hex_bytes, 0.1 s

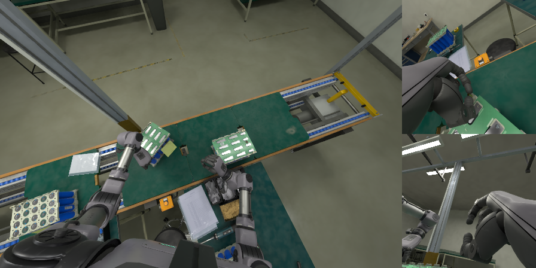R 1 722 122, -90 24 37, -8 -92 39, 7, tips 16 31 108, 22 62 109, 5 43 74, -11 40 66, -27 38 59. L -349 870 141, 0 100 0, -56 0 83, 0, tips 15 -36 108, 22 -55 110, 5 -45 63, -12 -43 56, -28 -40 51. Base. Camera 1829, 0 93 36, 100 0 0

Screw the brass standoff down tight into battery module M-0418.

800800800800800800EC9800800800800800800800800800800800800800800800800800800800800800F748008008008008008008008018117FF80481080080780D800800800
